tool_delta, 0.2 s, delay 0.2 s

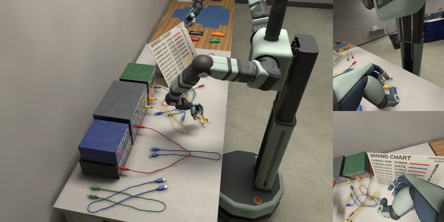R 131 710 1616, -8 53 -85, -56 68 48, 14, tips 14 21 90, 14 58 91, 6 36 62, -8 34 55. L 167 973 1097, 49 81 -33, -55 -1 -84, 14, tips 14 -21 90, 14 -59 92, 6 -37 62, -8 -34 55. Base. Camera 1867, -1 65 76, 100 1 0

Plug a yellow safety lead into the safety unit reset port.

R500500500500500500501t500500500i500501499m500500500r500500500 L500500500500500500499t500500500i501501500m500500500r500500500 B509440499
